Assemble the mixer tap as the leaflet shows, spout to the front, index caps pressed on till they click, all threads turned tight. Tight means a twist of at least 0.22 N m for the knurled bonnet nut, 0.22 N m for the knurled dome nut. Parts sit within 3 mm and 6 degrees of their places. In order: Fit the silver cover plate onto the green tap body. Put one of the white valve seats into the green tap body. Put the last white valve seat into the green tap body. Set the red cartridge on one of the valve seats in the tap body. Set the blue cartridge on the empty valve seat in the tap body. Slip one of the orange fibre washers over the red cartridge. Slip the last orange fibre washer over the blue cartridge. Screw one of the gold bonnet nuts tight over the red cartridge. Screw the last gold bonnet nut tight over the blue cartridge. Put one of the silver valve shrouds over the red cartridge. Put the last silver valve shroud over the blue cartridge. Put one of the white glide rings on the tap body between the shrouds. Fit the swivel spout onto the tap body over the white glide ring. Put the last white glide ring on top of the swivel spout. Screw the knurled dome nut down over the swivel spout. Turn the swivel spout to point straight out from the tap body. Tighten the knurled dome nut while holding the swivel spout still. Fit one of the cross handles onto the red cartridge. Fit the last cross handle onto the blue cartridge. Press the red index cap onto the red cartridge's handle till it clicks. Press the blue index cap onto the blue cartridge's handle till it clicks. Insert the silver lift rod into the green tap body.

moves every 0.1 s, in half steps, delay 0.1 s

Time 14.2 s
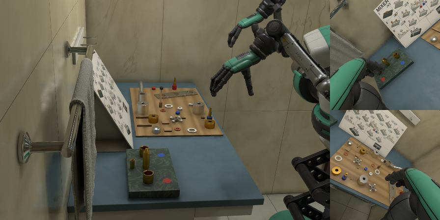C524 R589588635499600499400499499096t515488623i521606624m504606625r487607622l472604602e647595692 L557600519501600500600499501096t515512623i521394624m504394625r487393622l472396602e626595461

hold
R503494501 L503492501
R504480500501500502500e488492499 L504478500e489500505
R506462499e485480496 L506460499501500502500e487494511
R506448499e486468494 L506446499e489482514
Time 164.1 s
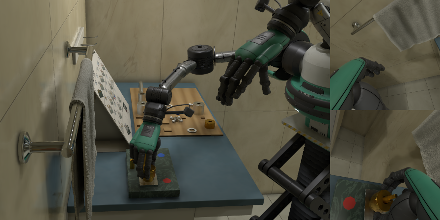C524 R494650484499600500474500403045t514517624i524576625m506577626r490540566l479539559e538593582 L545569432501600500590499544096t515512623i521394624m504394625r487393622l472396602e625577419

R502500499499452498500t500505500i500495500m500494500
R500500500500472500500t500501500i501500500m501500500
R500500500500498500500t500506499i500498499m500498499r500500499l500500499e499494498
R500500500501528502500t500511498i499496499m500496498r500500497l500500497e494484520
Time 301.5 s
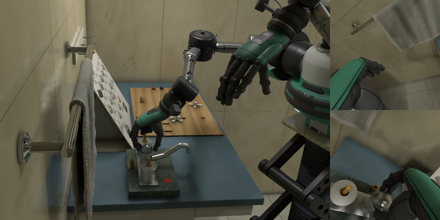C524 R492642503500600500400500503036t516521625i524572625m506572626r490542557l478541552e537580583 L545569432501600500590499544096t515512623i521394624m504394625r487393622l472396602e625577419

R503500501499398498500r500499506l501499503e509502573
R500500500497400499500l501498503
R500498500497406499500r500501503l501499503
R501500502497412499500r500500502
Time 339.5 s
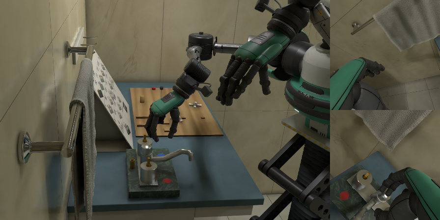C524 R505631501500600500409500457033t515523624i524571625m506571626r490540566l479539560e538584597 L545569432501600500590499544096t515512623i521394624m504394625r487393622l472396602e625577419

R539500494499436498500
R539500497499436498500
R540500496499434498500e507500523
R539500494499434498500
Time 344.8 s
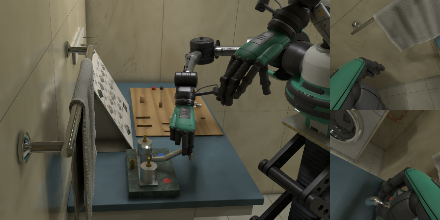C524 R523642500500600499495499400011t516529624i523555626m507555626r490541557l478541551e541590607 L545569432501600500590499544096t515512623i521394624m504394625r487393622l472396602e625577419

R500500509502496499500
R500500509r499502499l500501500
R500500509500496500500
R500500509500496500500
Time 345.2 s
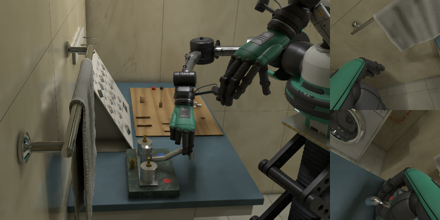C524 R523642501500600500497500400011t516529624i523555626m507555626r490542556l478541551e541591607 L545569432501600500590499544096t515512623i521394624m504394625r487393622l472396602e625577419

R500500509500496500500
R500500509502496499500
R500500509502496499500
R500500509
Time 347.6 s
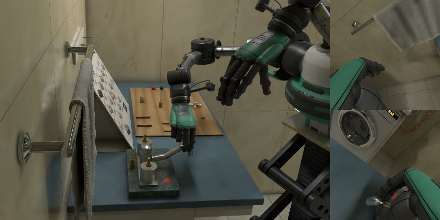C524 R523642506501600499514499401011t515529624i523555626m506555626r489543556l478542551e543592610 L545569432501600500590499544096t515512623i521394624m504394625r487393622l472396602e625577419

hold
Ri501480491
hold
hold
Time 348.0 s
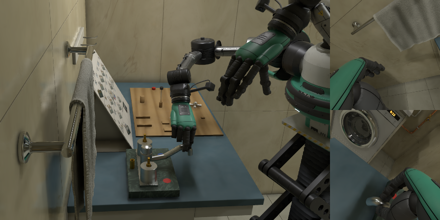C524 R523642506500600499515500401011t515529624i520555625m505555626r489543556l478542551e543592610 L545569432501600500590499544096t515512623i521394624m504394625r487393622l472396602e625577419

Ri495485493
Lr500502500
Li501500500m501500500r500520501l501508504
Li502500500r501552487l503537506
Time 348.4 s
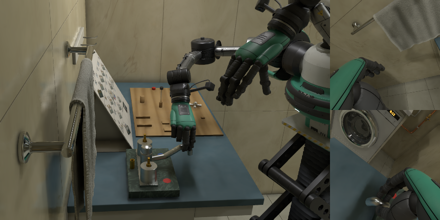C524 R523642507500600500515500401011t515528624i524555625m505555626r489543556l478542551e543592610 L545569432501600500590499544096t515512623i521394624m504394625r488394622l472396602e625577419

Ri496483493m499479487 Li502500500m502500500r502561457l507561486
R497500504500500500500 Lr502540448l506552460
Lr502512463l504525456
Ri500481492 Lr501501488l500503475
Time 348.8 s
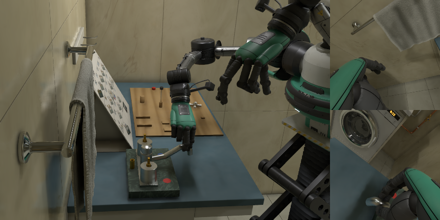C524 R523642507500600499515499401011t515528624i520555626m506555626r489543556l478542551e543592610 L545569432501600500590499544096t515512623i523394624m506394625r489459582l478458588e625577419

Lr500500498l500500492
Rt502526491i501485493m498484490 L499500503500502500500t500498501i501506501m500503500r500500497l500499495
Rt501509498i501495498m499494497 L496506511500508500500t500492501i501511501m500508500e505498497
R498498501t499500500i499501500m499501500 L492514524500518500500t500489501i500514500m500512500e511498495
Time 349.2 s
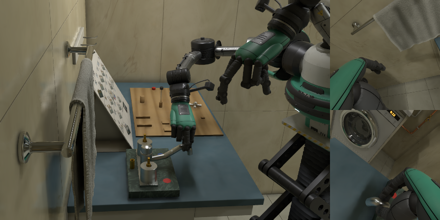C524 R523642507500600499515499401011t515528624i520554626m507555626r489543556l478542551e543592610 L545569432501600500590499543096t515512623i523396625m506395625r490460569l479461562e625577419

R498486501t499500499i499502500m498502500 L489526541500532500500t500488501i500512500m500512500e507508497
R491474500m499500500 L482536555500544500500t500488500i500505500m500512500e499522498
R467468496500492500500t500500499i499500500m500500499 L479542563500550500500t500493500m500506500
R438474492502484499500t500497500i500508500m500508500r500498504l501498502 L477548567500554500500t500491500i500507500m500504500r500500499l501500499
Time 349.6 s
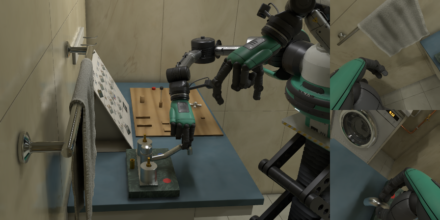C524 R522639507500600499515499401014t515527624i520556626m506556626r489543556l478542551e543591610 L542574440501600500597500523072t515497625i524412625m506410625r490460566l478461560e626578419

R415480485500480500500t500493501i501511501m500513500r500499503l500499503e482494440 L477544567501556502500t500498500i500502500m500502500l501500500
R406492485500480500500t500489501i502514500m500514500r500498507l501498505e481492427 L478546566503556501500t500494500i500503500m500504500
R409494486501480502500t500488501i503516500m500515500r500500504l500499504e483496419 L480544565503554501500t501482499i499508500m500510499r500500498l500500498
R419496488501482502500t501493500i503511499r500500504e487500418 L480546565500554500500t500497500i500503500m500504500r500500501l500500501
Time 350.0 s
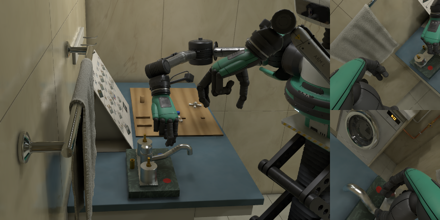C524 R506635505501600500528499404032t514520625i520567626m506568626r490541560l478540554e539590599 L538583454500600500599500484061t515491625i524415625m506414625r490460566l479461559e622585421

R440496491500486500500t501499500r500500502l500500502e494496432 L480542565501554502500t499497500i500505500m500505500r500500501l500500501
R460498495500490500500r500500502 L481544567501554502500t499500500i500505500m500504500
R481498498r500500502l501500502 L480548574500554500500i500505500m500505500
L478556584500552500500t500497500i500502500m500502500
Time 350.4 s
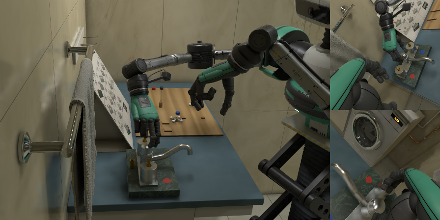C524 R493635503501600500538499408048t515515625i523578625m506578626r490541564l478540558e537590584 L533593468500600500585500447045t515483625i524422625m506422625r490460566l479461560e617590425

Rr500499501 L476560589500552500500t501488498i500506499m500506499r500500498l500500498
L476560589500552500500t500498500i500502500m500501500r499500500l500501500
Rr500499501 L478560588500554500500t500503500i500499500
L480560587500554500500r500500501l500500501
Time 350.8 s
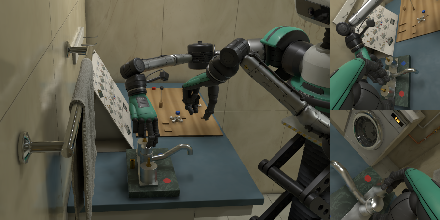C524 R493635503501600500539500408048t515515625i523578625m506579626r490541566l479540559e537590583 L529605486500600500559499419032t516474624i523428625m506427625r490460565l479461559e607596434

L483560584500554500500i500499500
L484562577501552502500
L488570559501538502500
L491572537500522500500
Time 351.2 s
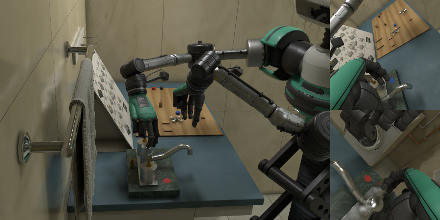C524 R492635503501600500539500408048t515515625i523578625m506579626r490540566l479540559e537590583 L525618503500600500523500403040t515481624i524426625m506426625r490460566l478461560e598599447

L497560517
R500498500 L500542504501502502500
L500522500501500502500
L500508500
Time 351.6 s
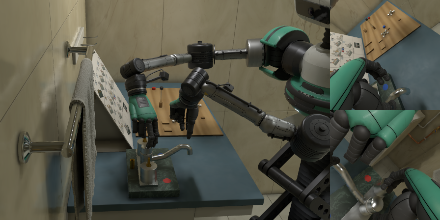C524 R492635503501600500539500408048t515515625i523578625m506579626r490540566l479540559e537590583 L524630508500600500513500401040t515481624i523426625m506425625r490460566l478461560e597604452

hold
hold
R500510500t500502499i500498500m500498499 L501514502500498500500t500497500i500502500m500502500
R500522500t500506499m500497499r500500499 L500530504500496500500t500496500m500501500e505510496
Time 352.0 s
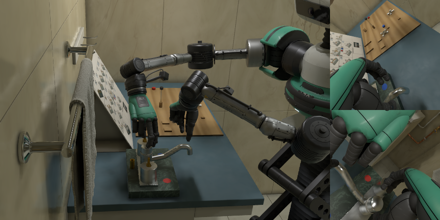C524 R492635503501600500539500408048t515515625i523578625m506578626r490540566l479540559e537589583 L524631508500600500514500401040t515481624i523426625m506426625r490460566l478461560e597604452

R500530500501500502500t500502500m500498500r501500500 L499542507500494500500t501487498i500506499m500506499r500500498l501500498
R500528500t500505500i500497500m500498500r500500499 L498542505t500499500i500501500m500501500r500499500l501500500
R500524500t500512498i500493499m500494499r500500497l500500498 L499538503500498500500t500492498i500505499m500505499r500500499l500500499
R502520499t499499500i501500500m500499500r499500500l500499500 L500530500500498500500t499506501i500499501m500499501r500500501l500500501
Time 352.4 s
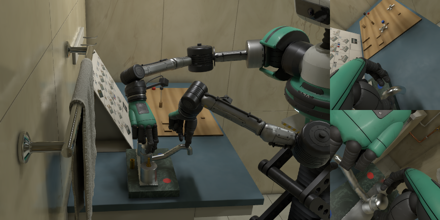C524 R492641503500600500539500408039t516521624i523575625m506575625r490540566l479540559e537592583 L523640509500600500517500401029t516473623i523430625m506429625r490460565l479461559e598608452

R502512499r500500501
Rt500493501i500503501m500503501 L502506499
Rt500497500 Li500499500
Rt500503500i500497500m500498500 Lt500497500i500504500m500503500
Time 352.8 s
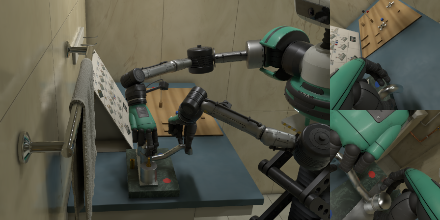C524 R492643503500600500539500408042t515518624i524575626m506575625r490540566l478539559e538593583 L523643509500600500517500402034t515478624i524429626m506429625r490460566l479461560e599609452

Rt500506500i500494500m500495500 Lt500495500i500506500m500505500
Ri500494500m500495500 Li500506500m500505500
Rt500505500i500494500m500495500 L500498500t500496500i500506500m500505500
Rt500499500i500494500m500495500 Lt500496500i500506500m500505500
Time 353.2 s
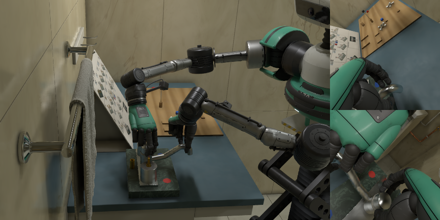C524 R492643503500600500538500408032t515522625i524569626m506570625r490540566l478539559e538593583 L523643509500600500517500402024t515473624i524435626m506434625r490460566l479461560e599610452

Ri500494500m500495500 Lt500496500i500506500m500505500
Ri500499500m500495500 Lt500496500i500502499m500505500
Rt501514497i499493498m500495498r500500499 Lt500496500m500501500
R499500503t502528492i498487495m500490495r500500497l501501498 Lt501500500i500504499m500502499
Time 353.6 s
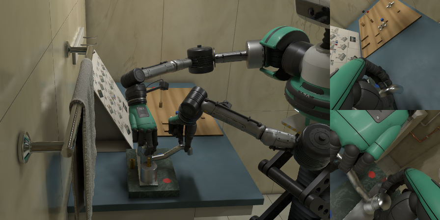C524 R492643502500600500539500408030t515521625i524566626m506566626r490540566l478539559e538593583 L523643509500600500517500402016t515469624i524438626m506438626r490460566l479461560e599609452

Rt504536486i497482493m499485492 Lt501488496i499510497m500508496r500500499l500500499
Rt503534488m499484493r500500497l501501497 Lt503476491i497516495m499514494r500500497l500500497
Ri497481494m499483493r500500497 Lt504467484i496520492m499517491l501500497
Rl500500498 Lt504468485r500500497
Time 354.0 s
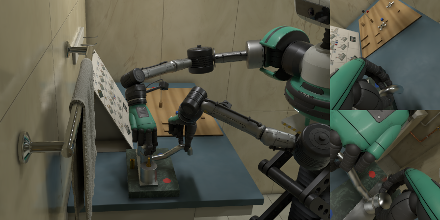C524 R492643503500600500539500408025t515525624i523565625m506566625r490540562l479540556e538593583 L523643509500600500517500402012t515467624i524440626m506440625r490460564l479461558e599609452

Rt503533487i498481493r500500497l500500498 Lt504468485m499517492r500500497l501499497
hold
Rr500501497l500501498 Lr500500497l500500498
Lr500500497l500500498
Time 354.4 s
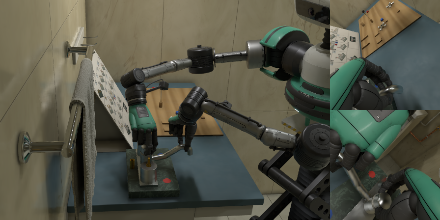C524 R492643503500600500538500408025t516525624i525565625m505566625r490540559l479540554e538593583 L524643509500600500517500402012t515467624i524440626m504440625r490460561l479460555e599609452

Rt502533487r500501498l500501498
hold
R500498500500502500500 Lr500499498l500499498
R500498500500514500500r499501499l500501499 L499500498500502500500
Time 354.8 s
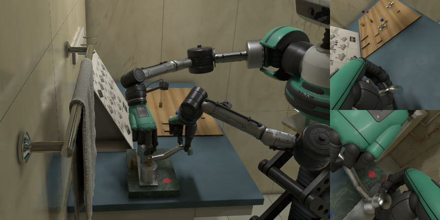C524 R492643503500600500538500408025t516525624i525565625m505566625r490541557l478541552e538593583 L524643509500600500517500401012t515467624i524441626m504440625r490460558l479460553e599610452

R502500499498530501500
R502500499498538501500 L500500496500502500500r499499499l500499499
R500498500500538500500r500502499e503492539 L500500496500504500500
R500498500500538500500t506526492i497486496m500487495 L499500494500504500500
